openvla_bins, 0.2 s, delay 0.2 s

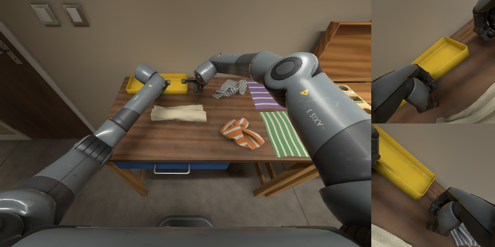R 62 -172 802, 1 61 79, -1 -79 61, 20, tips 17 29 123, 25 65 124, 6 66 124, -14 65 121. L -146 -155 792, 0 64 77, 0 77 -64, 20, tips 17 -29 124, 25 -65 125, 6 -65 125, -14 -65 121. Base. Head 0 52. Camera 1417, 0 -62 -79

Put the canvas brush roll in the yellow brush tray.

131 125 115 128 128 128 146 128 119 128 129 137 128 128 136 128 128 135 128 126 124 116 132 128 128 146 128 137 128 129 119 128 128 120 128 128 121 128 128 128 128 128 128
